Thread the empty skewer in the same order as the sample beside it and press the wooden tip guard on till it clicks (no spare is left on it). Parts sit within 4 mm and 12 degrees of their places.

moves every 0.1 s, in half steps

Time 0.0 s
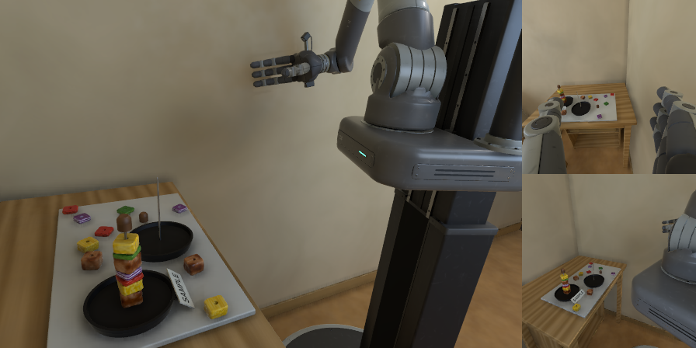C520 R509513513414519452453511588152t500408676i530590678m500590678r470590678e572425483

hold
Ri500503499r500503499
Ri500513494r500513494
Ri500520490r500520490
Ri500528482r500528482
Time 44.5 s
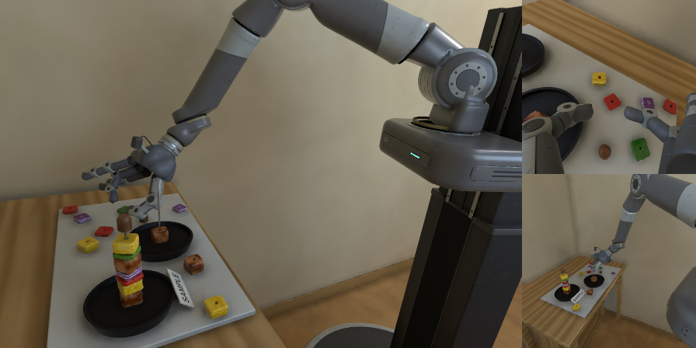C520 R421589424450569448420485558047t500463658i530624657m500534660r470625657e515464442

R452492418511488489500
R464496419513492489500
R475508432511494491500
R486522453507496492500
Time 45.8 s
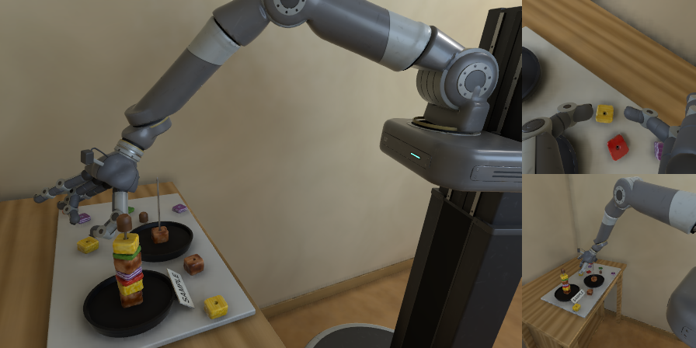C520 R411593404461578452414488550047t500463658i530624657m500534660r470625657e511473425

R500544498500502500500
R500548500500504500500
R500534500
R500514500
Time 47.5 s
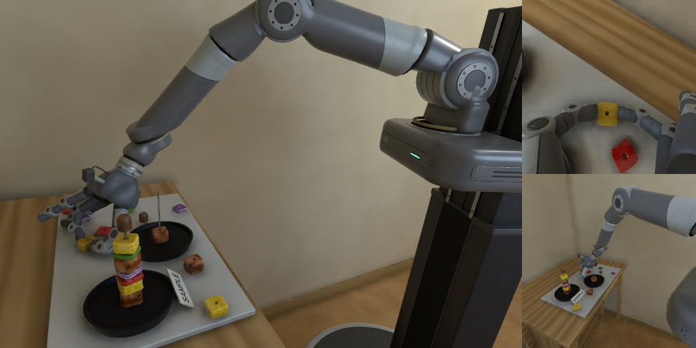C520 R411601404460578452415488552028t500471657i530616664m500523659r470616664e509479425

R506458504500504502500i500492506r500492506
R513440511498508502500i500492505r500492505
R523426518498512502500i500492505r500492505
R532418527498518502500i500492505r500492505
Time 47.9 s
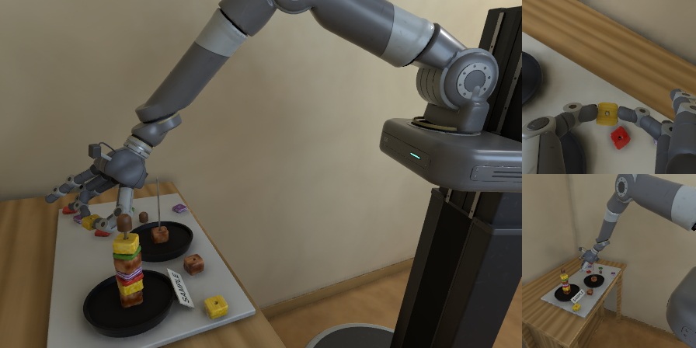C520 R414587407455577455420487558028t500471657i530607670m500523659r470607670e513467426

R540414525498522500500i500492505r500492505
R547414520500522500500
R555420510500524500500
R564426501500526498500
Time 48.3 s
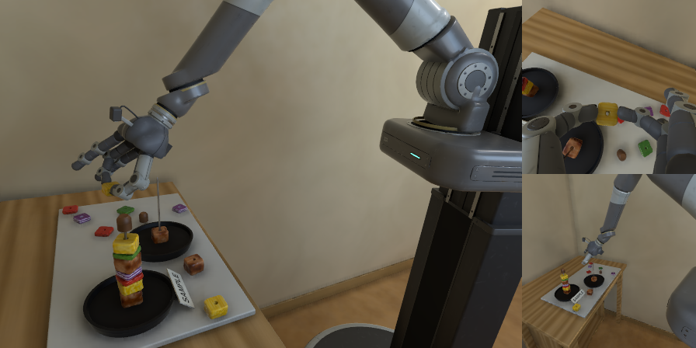C520 R425569411447576463432487572028t500471657i530600674m500523659r470600675e526445425

R567432495500526496500
R567438491502524496500
R559452492502520496500
R547468494502516496500
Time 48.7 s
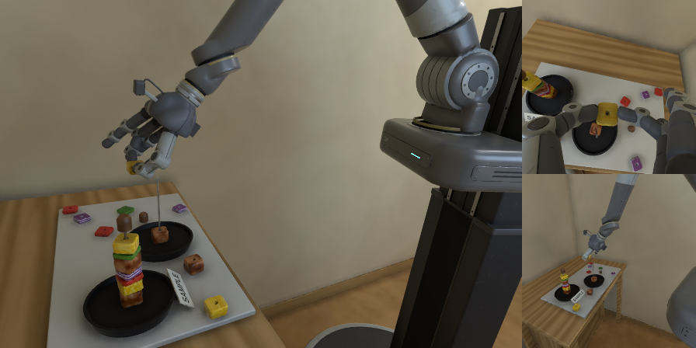C520 R439557410443578474445488583028t500471657i530600675m500523659r470600675e541429421

R530484496500512498500
R514496497
R504502500
hold
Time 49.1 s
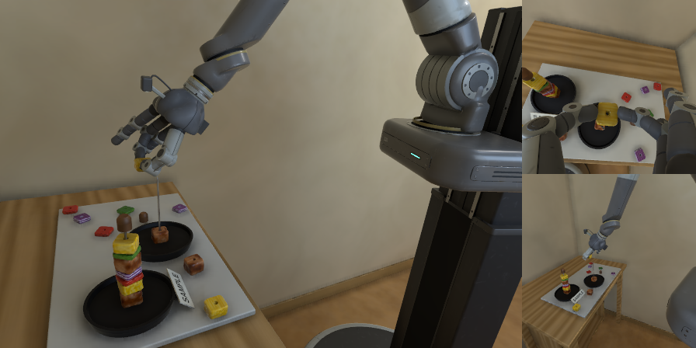C520 R442556409442578476448488585028t500471657i530600675m500523659r470600675e546426420

hold
hold
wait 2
R510500505
R517502509
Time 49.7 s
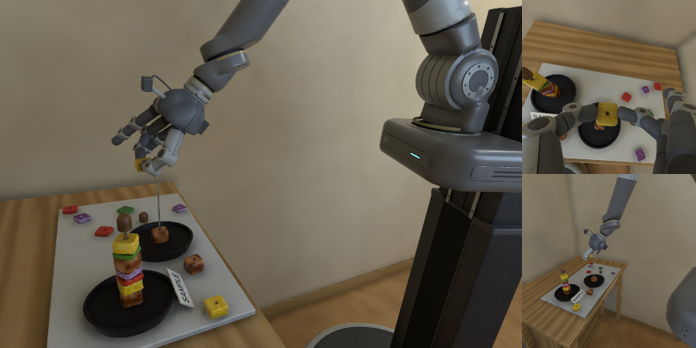C520 R443556410442578476448488585028t500471657i530600675m500523659r470600675e546426421

R523504514
R523506514
R517510509
R508512505
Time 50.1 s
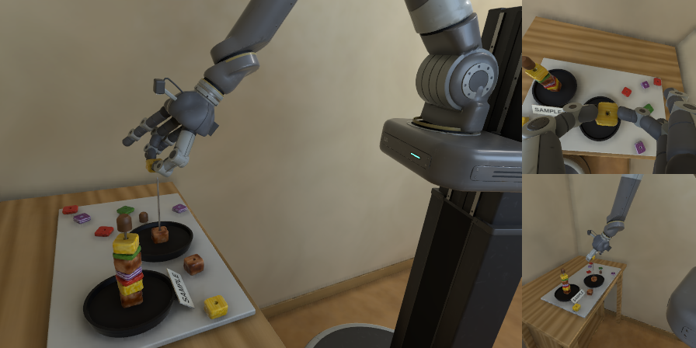C520 R447557412442578476448488585028t500471657i530600675m500523659r470600675e547425421

R504516500
R502518500
R500520500
R500522500
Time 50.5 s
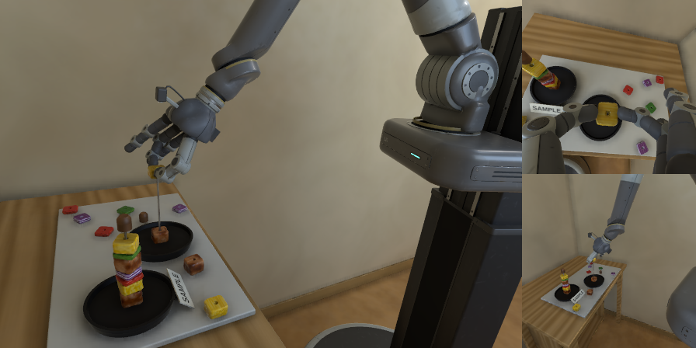C520 R448561413442578476448488585028t500471657i530600675m500523659r470600675e545427420

R500530500
R500540500
R500556500e464536475
R500572502e454546468
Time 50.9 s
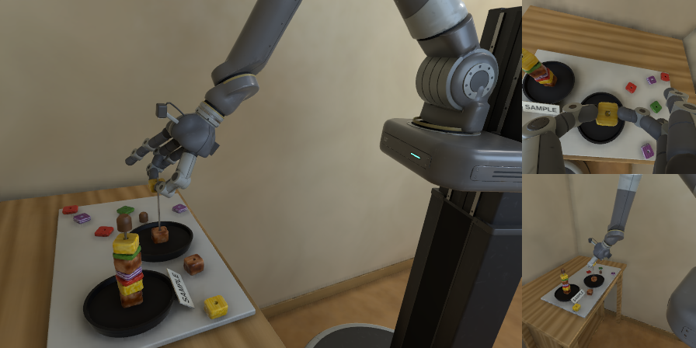C520 R448570413443578476448488585028t500471657i530600675m500523659r470600675e539432417

R500578500e450554472
R500578500e452556476
R502566502e461550481
R502552500
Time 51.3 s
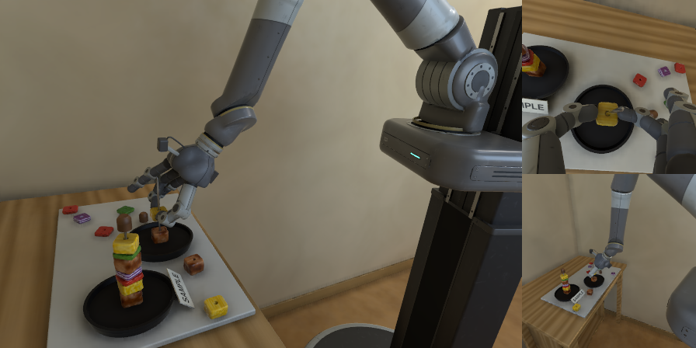C520 R447587413443578476448488585028t500471657i530600675m500523659r470600675e528444412

R502536500
R500522500
hold
hold
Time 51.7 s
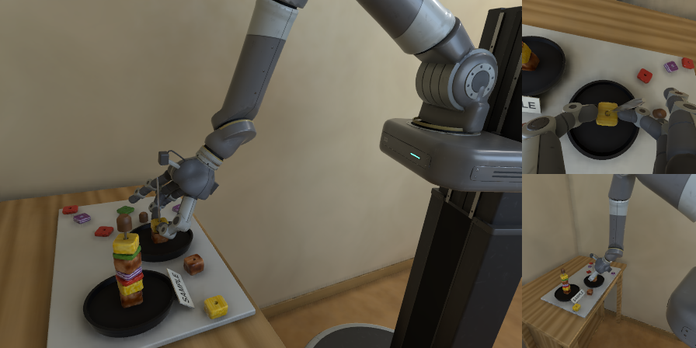C520 R447592413442578476448488585028t500471657i530600675m500523659r470600675e525449411

hold
hold
R500502500t500504499i500499500m500495499
Rt500501500m500498500
R500502500t500499500i500501500m500501500
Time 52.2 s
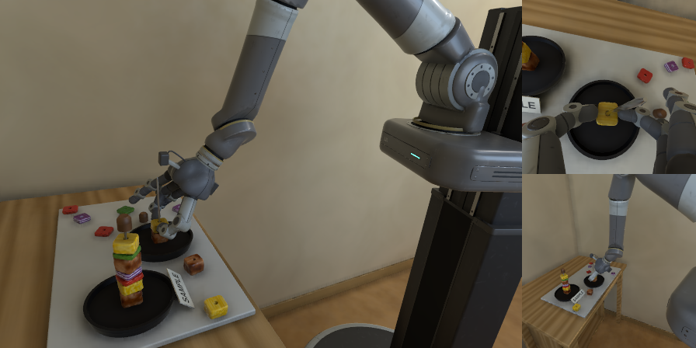C520 R448592413442578476448488585029t500471658i530599675m500524660r470600675e525449411

Rt500497500i500501500m500502499
Rt500496500m500503499
R502498500t500495500m500504499
R508492503t500493501i500512493m500509500r500512493
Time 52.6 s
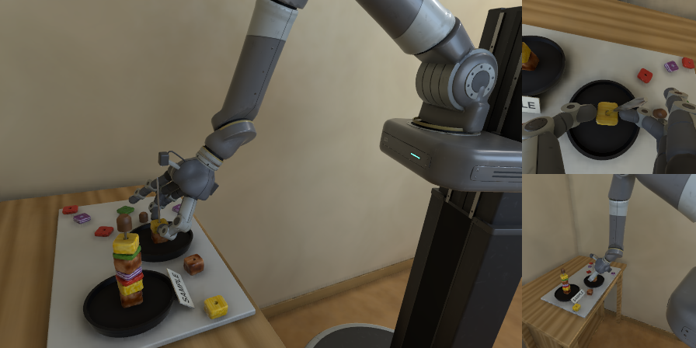C520 R448592413442578476448488585035t500468658i530600675m500527659r470600675e525449411

R513486509502502498500t500495500i500513491r500518488
R518478521504508496500t500497500i500512492r500517488
R520476532508512495500i500510493r500510492
R513478545513518491500i500513490
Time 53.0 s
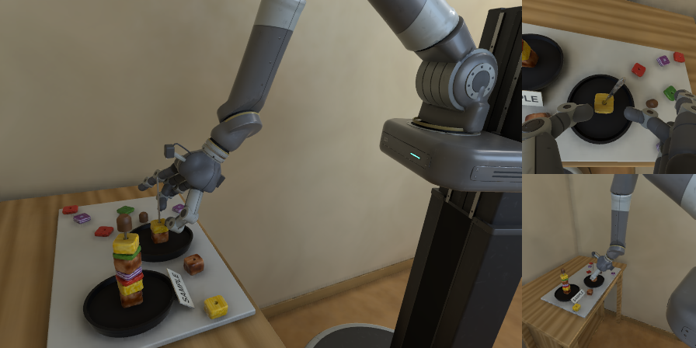C520 R451588417443580481452486587047t500463658i530614666m500534660r470614666e529444411

R504480558515526489500e521478486
R491484567517530487500e513488493
R478492573517530487500i500503497r500506495
R464500572513528487500
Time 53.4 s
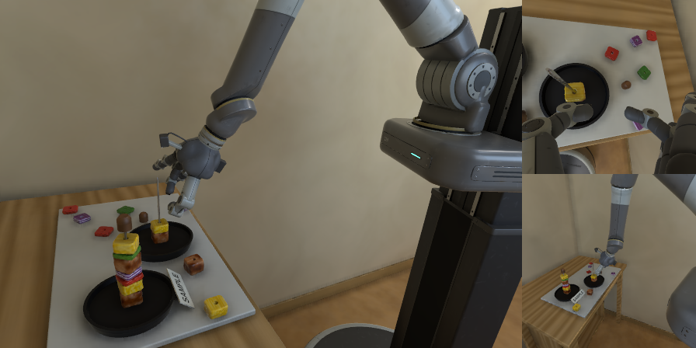C520 R450585432449586502470479593048t500463658i530624658m500534660r470616665e532441411

R455504569511528489500
R448506550507526490500r500505496
R444508522501524492500r500505496
R434506497497524492500r500505496
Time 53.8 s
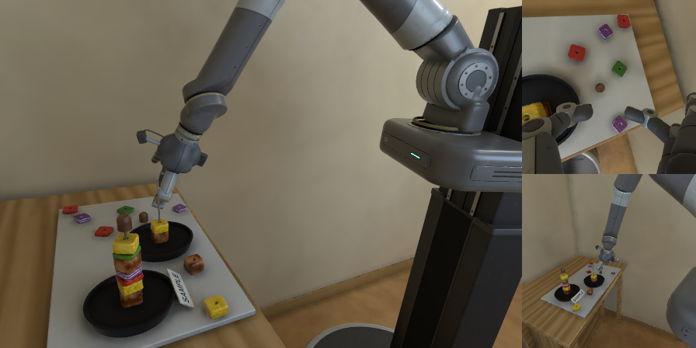C520 R439587442457589515487477596048t500463658i530625657m500535660r470620661e526445425

R425508478493526489500r500504496
R423508456487526489500r500503497
R426506438485524487500e460568525
R435506433485522487500
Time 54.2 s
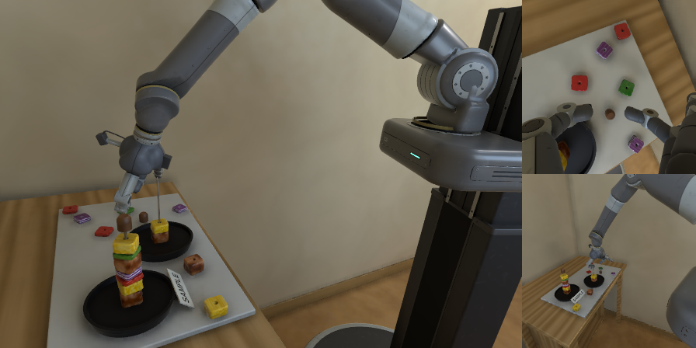C520 R423588434469594515504486599048t500463658i530625657m500535660r470624657e518458433

R445510438485520489500
R460520449486514493500
R475526466490508495500
R487520485
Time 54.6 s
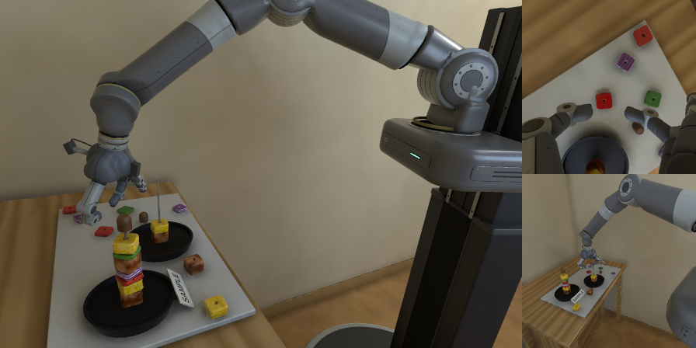C520 R414592422477597509515494599048t500463658i530625657m500535660r470624657e511472431

R494510496
hold
hold
hold
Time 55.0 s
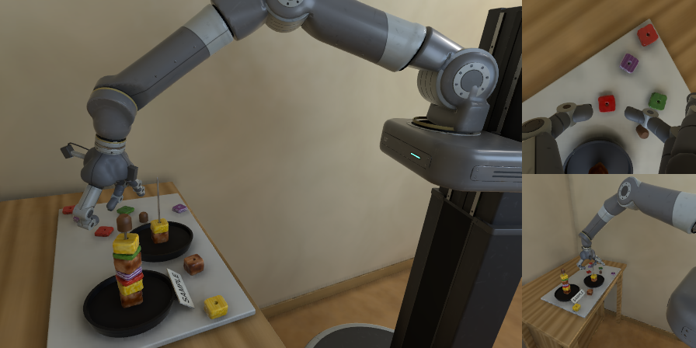C520 R413594422477597509515495599048t500463658i530625657m500535660r470624657e511473431

hold
hold
R500512500
R500528500
R500544500
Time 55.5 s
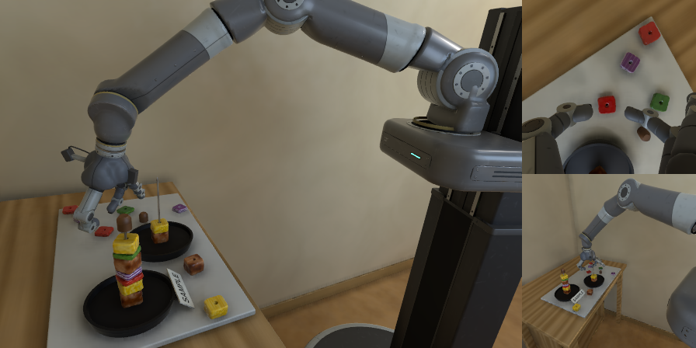C520 R413597422477597509515495599048t500463658i530625657m500535660r470624657e510475431

R500550500
R502536500
R500514500500498502500
hold
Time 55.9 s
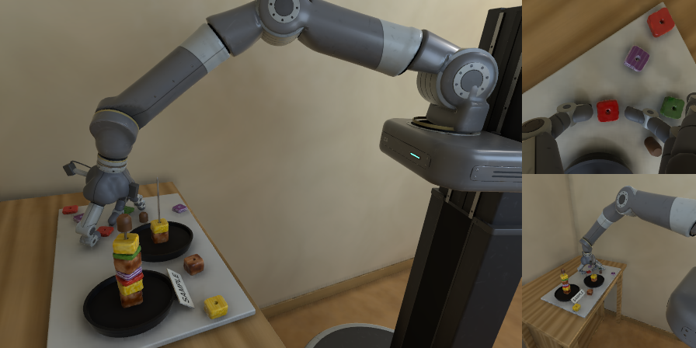C520 R413604422477597509515495599048t500463657i530625657m500535660r470624657e509480430

hold
hold
Rt500504500m500496500
Rt500511500m500488500
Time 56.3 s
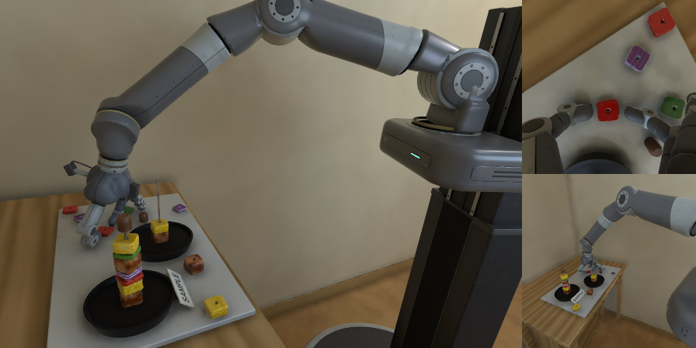C520 R413604422477597508514495599045t500465657i530625657m500533660r470624657e509480431

hold
Rt500512500m500489500
Rt500501500i500499501m500499499r500499501
Rt500501499i500494505m500497497r500494505
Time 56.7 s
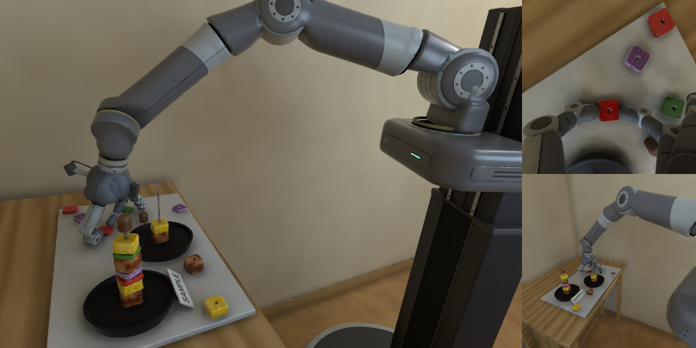C520 R413604422477597508514495599030t500472658i530624657m500526660r470624657e509480431

R500498502t500502498i500493506m500494496r500493506
R500484500i500492506r500492506
R504466500500498500500t500505498i500492506m500493498r500492506
R518444499500492500500i500492506r500492506
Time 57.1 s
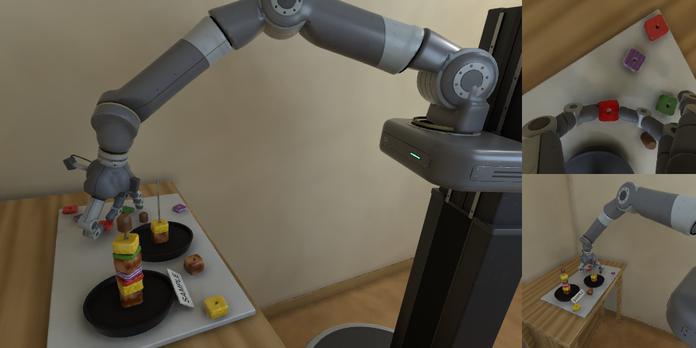C520 R414599422476597508513495599029t500472657i530615665m500524659r470615665e509477431

R532426498498486498500i500492505r500492505e526426524
R547414494498482498500t500505498i500492505r500492505e536412529
R557412490500480498500i500492505m500493498r500492505e546408526
R559412488500480498500i500492505r500492505e552410522
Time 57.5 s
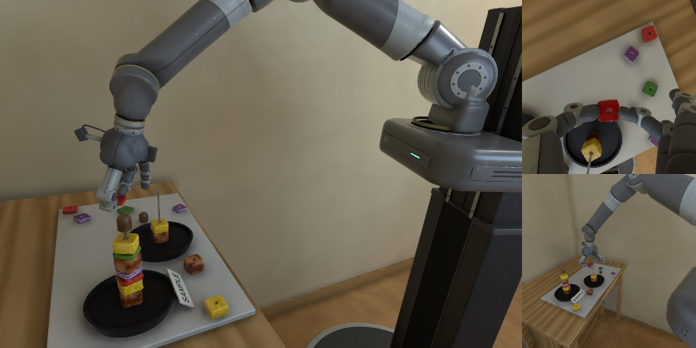C520 R425581420476597505499495600028t500473657i530605671m500525659r470605671e518458436

R559412488500480498500i500492505r500492505
R561412487500480500500t500505498i500492504r500493504
R565416487498480500500
R573430486500480498500
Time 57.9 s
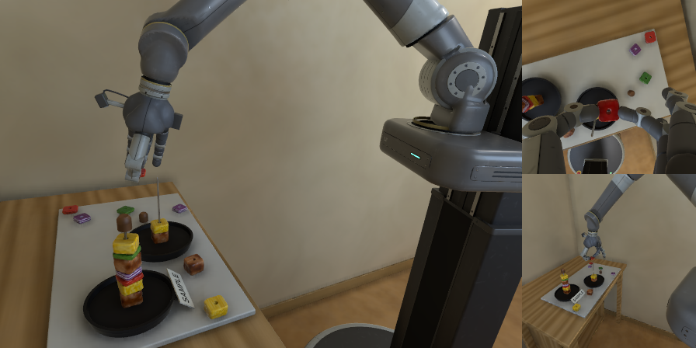C520 R438562418474597501484495599028t500473657i530597676m500525660r470598675e531439439

R577450486500482498500i500497501
R569474485500484498500
R555492488500486496500
R531502492
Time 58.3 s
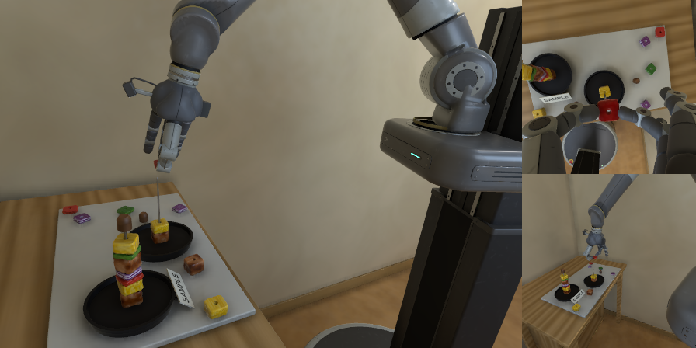C520 R452557415475597498473495596028t500473657i530594676m500525660r470597676e542429440

R510504497
hold
hold
hold
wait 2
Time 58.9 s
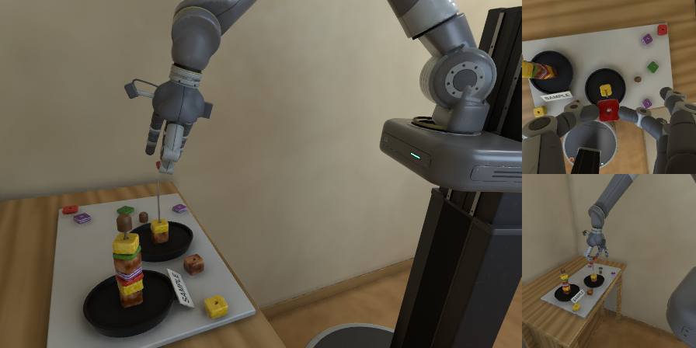C520 R453557415476597498473495596028t500473657i530594676m500525660r470597676e543429440

R494500498
R488502495
R485506493
R482506495e488512505
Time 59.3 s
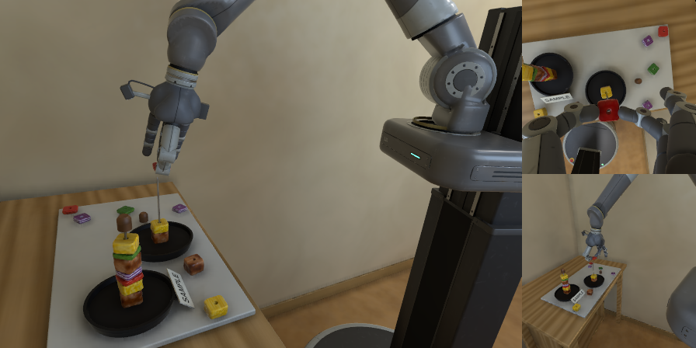C520 R451558413476597498473495596028t500473657i530594676m500525660r470597676e541430440

R488508497
R494512500
R498514498500498502500
R500518498
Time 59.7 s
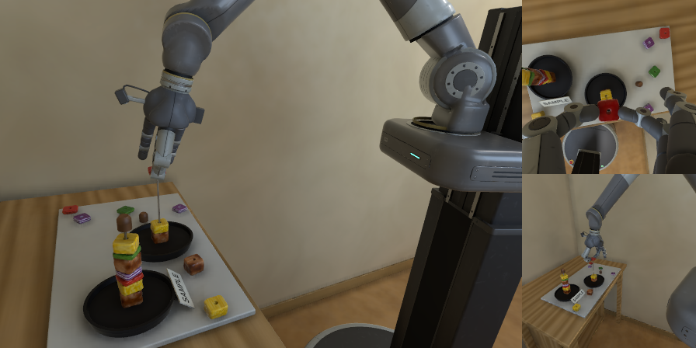C520 R449561413476597498472495596028t500473657i530594676m500525660r470597676e539432440

R500522500
R500526502
R500536500500500504500
R500548498499500510500
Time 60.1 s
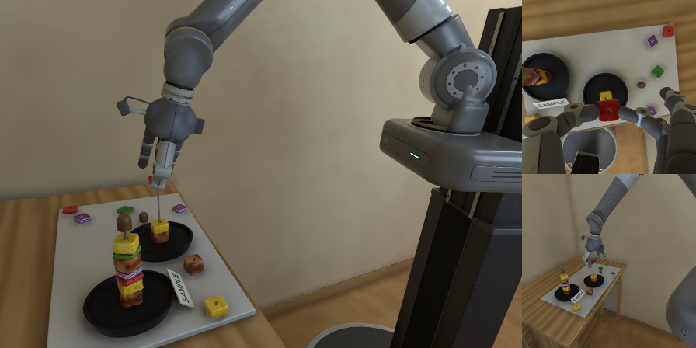C520 R449567413474597498472495596028t500473657i530594676m500525660r470597676e536434439

R502564500499500518500
R502574500500500522500
R504570498501498516500
R502560498
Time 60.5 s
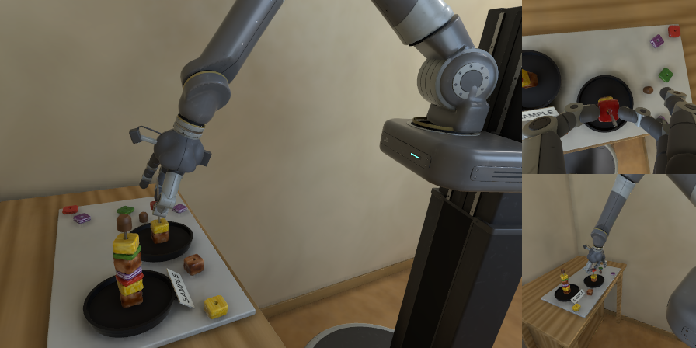C520 R449582413463593497472491596027t500473657i530594676m500524660r470597676e532438430

R500544502500500502500
R500526502
R502510500
hold
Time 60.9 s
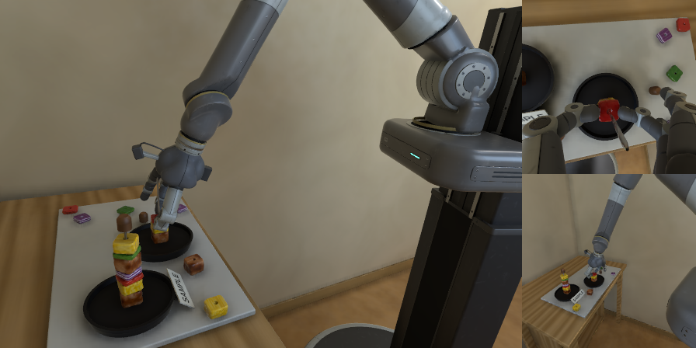C520 R449588413462592497472491596027t500474657i530594676m500524660r470597676e528442426

hold
hold
R500502500t500502499m500496498
Rt500499500m500499500
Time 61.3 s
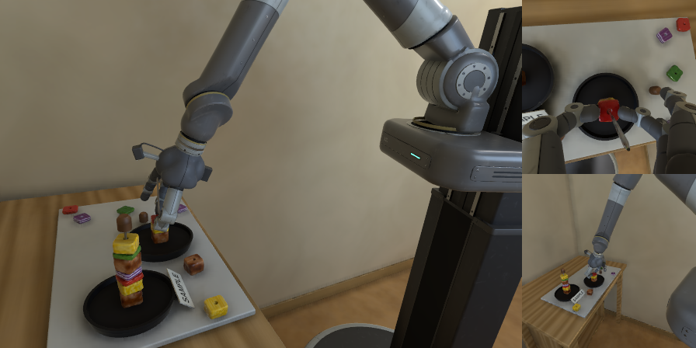C520 R449588413462592497472491596027t500474657i530594676m500524660r470597676e528442426

R500504500t500498500m500502500
Rt500497500m500503500
Rt500496500m500505500
R500496500t500492500i500509496m500509500r500508496
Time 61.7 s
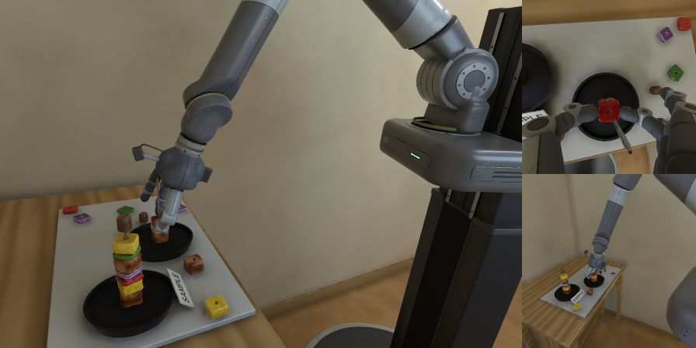C520 R449589413462592497472491596034t500470657i530594676m500527660r470597676e528442426

R504488500i500517491r500516491
R508478503i500517491r500516490
R511472509502494496500i500516489r500512492
R513470515505488492500i500515489r500506495
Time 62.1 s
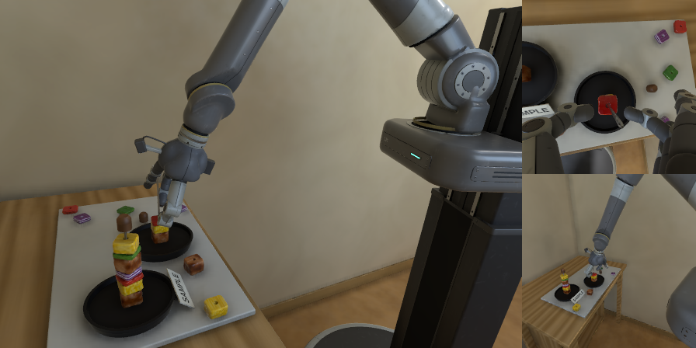C520 R451584414464593498469490595046t500464657i530614665m500534660r470613667e531439428

R512482527507484490500t500499501i500512491r500507494e507494567
R509492539509478489500i500508494r500505496e500506576
R502504554507474486500r500506495e495520586
R495512570507470485500i500501499e491532592
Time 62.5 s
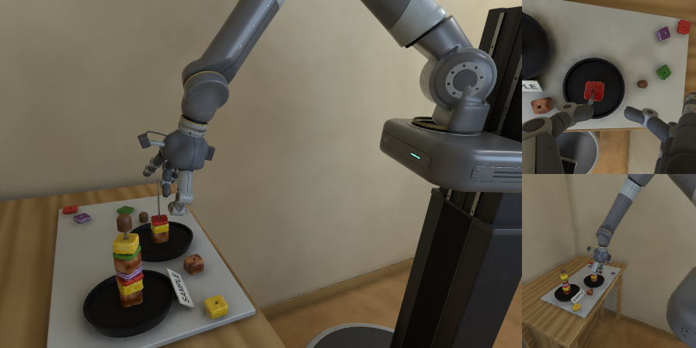C520 R452583424473596498452488587047t500464658i530624658m500534660r470615665e531440444

R492520580505470486500e491540596
R490522581503470488500r500505496
R490522581501468488500
R492518580501466490500r500505496
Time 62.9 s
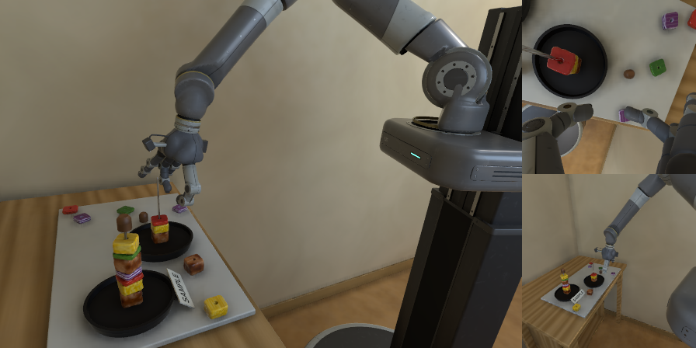C520 R450588442483598495432492573047t500463658i530624657m500534660r470619663e530449463

R494514576499468492500r500505496
R495512566498472494500r500505496
R496522550498478496500r500505496
R497532534498486496500
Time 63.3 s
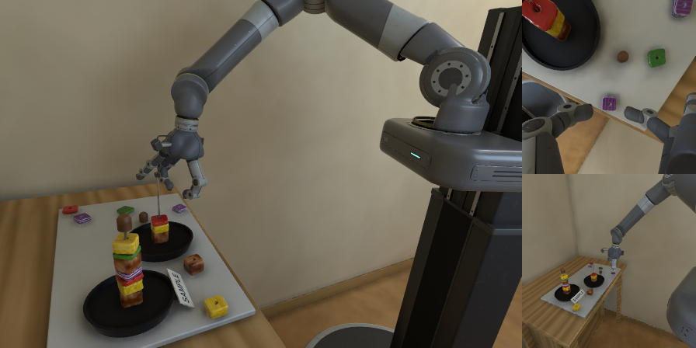C520 R450592455488599490419496558047t500463658i530624657m500534660r470624658e531458476

R497524518500494498500
R498510504500498500500
Rr500502498
hold
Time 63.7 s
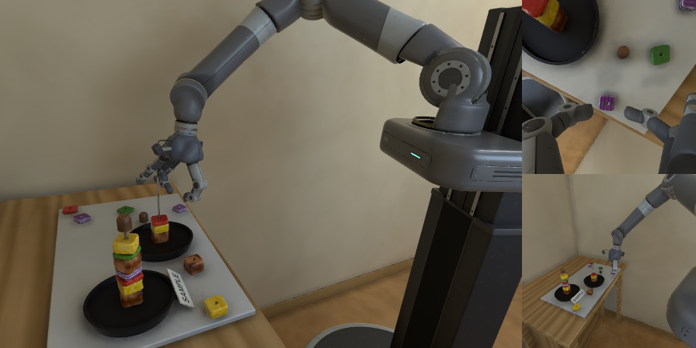C520 R449594456489599490418497557047t500463658i530624657m500534660r470623659e530462478

hold
hold
hold
R502512500500502500500
R502528502502504500500
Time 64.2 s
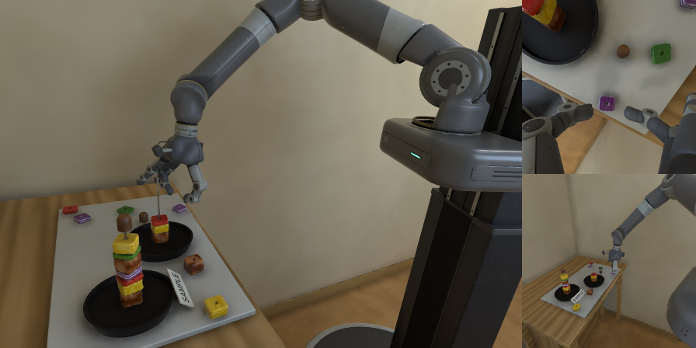C520 R450596456489599490418497558047t500463658i530624657m500534660r470623659e530462478

R502544502502504500500
R500548500500504500500e488532505
R502534500
R500514500r500503497
